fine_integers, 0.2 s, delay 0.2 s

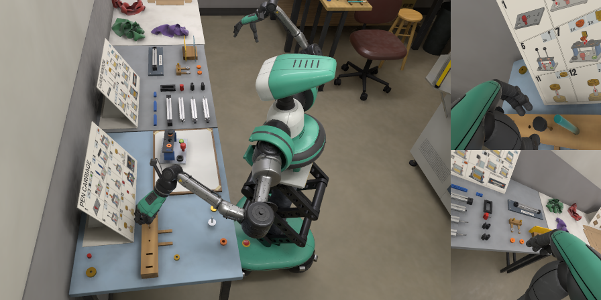R 404 -459 329, 0 1 -100, 100 0 0, 96, tips 15 -12 123, 21 106 124, 4 106 125, -13 107 122, -28 104 102. L 388 563 116, 1 0 -100, -48 -88 -1, 36, tips 15 -21 124, 24 -73 125, 7 -72 125, -10 -40 66, -21 -39 59. Base. Camera -90 1158 1286, 22 -64 -73, -92 -38 6
40366,-45888,32890,-22151,-22166,-25,9600,1495,-1204,12306,2111,10566,12424,395,10634,12532,-1255,10669,12162,-2815,10437,10222,38830,56264,11590,-30385,7810,-68,3641,1490,-2109,12390,2389,-7259,12520,655,-7241,12528,-1002,-4032,6603,-2146,-3880,5914,0,0,0

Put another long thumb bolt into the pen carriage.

40384,-45906,32877,-22149,-22167,-25,9600,1492,-1200,12307,2112,10562,12425,393,10631,12533,-1256,10666,12164,-2815,10434,10224,39113,56125,10504,-30425,7774,-80,3671,1506,-2122,12393,2386,-7218,12517,652,-7246,12524,-1010,-4053,6561,-2126,-3891,5906,-7,-8,-6
